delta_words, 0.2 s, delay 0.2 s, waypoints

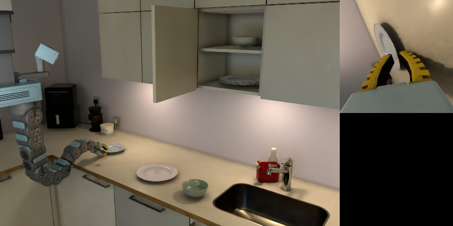R -472 863 2182, 38 53 76, -24 85 -47, 17. Base. Camera 1789, 0 26 97, 100 1 0

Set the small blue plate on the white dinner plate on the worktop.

R right 5 down 1 away 9 tipaway 0 close 17
